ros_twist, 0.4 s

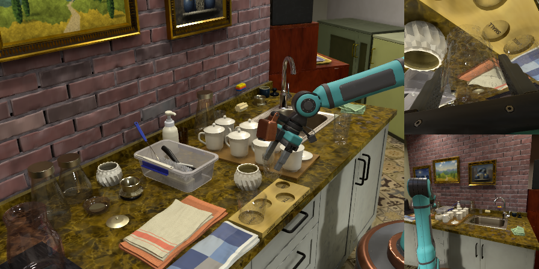R 672 11 928, 51 13 -85, -25 97 0, 73. Base. Camera 949 1228 1549, -3 -92 -38, -100 5 -5

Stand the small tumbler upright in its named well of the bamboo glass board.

twist: {linear: {x: 0.075, y: 0.118, z: -0.089}, angular: {x: -0.01, y: 0.00, z: 0.13}}
gripper: {position: 0.063}
cmd_vel: {linear: {x: 0.000, y: 0.000}, angular: {z: 0.000}}
